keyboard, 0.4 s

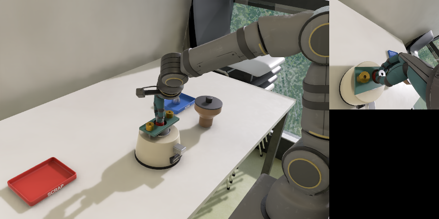R 14 456 747, 0 100 -1, -12 1 99, 15, tips 14 25 104, 20 51 105, 6 53 105. Base. Camera 1334, 3 50 87, 100 -6 0

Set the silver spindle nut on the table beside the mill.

> q29 x14
